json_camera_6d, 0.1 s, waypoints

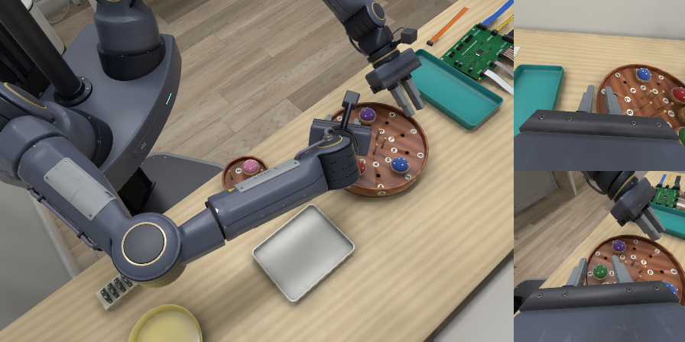R 183 -105 787, 25 -41 88, 97 17 -20, 45. L 356 -144 832, 53 84 9, -82 53 -22, 20. Camera 760, -10 -49 -87
{"right": {"position": [0.183, -0.105, 0.787], "rotation": [0.063, -0.896, -0.440, 0.966, 0.166, -0.200], "gripper": 0.045}, "left": {"position": [0.356, -0.144, 0.832], "rotation": [0.231, -0.038, -0.972, -0.817, 0.535, -0.215], "gripper": 0.020}}

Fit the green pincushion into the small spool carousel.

{"right": {"position": [0.183, -0.108, 0.794], "rotation": [0.061, -0.881, -0.469, 0.962, 0.177, -0.209], "gripper": 0.045}, "left": {"position": [0.339, -0.164, 0.803], "rotation": [0.224, -0.034, -0.974, -0.823, 0.529, -0.208], "gripper": 0.020}}
